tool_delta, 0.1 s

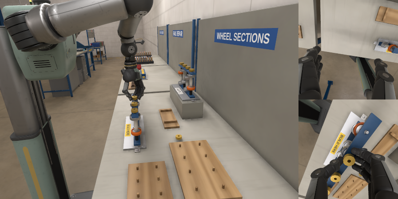R -93 310 893, 2 100 1, 76 -2 65, 24, tips 0 -19 145, 23 16 146, 0 22 147, -23 15 146. L -127 186 1244, 1 100 0, 18 0 -98, 126, tips 0 76 145, 23 -74 147, 0 -74 147, -23 -74 147. Base. Camera 488, -2 35 94, 100 5 0

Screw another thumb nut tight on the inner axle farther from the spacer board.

R499500501501500499497i500501500m500500500r500500500 L500500500500500500500 B500500500
